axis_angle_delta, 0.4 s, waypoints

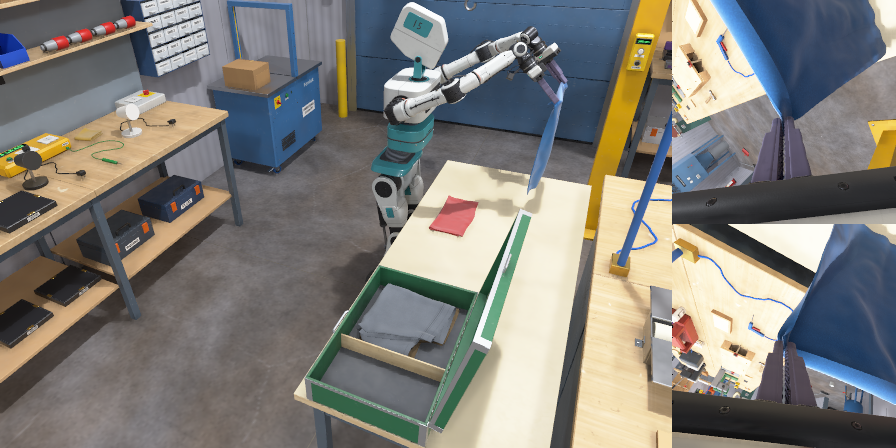R 703 -111 529, 70 0 -72, -23 95 -22, 4. L 703 133 529, 70 0 -72, -68 31 -66, 4. Base. Camera 842 -2290 1319, -40 72 -57, 89 46 -4

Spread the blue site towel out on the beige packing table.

right position: 3.4 -0.1 -0.6; rotation: 0.29 -0.92 -0.25 5.1; gripper: 0.0
left position: 3.5 0.1 -0.6; rotation: -0.06 -0.99 -0.10 4.9; gripper: 0.0
base: 0.0 0.0 0.0
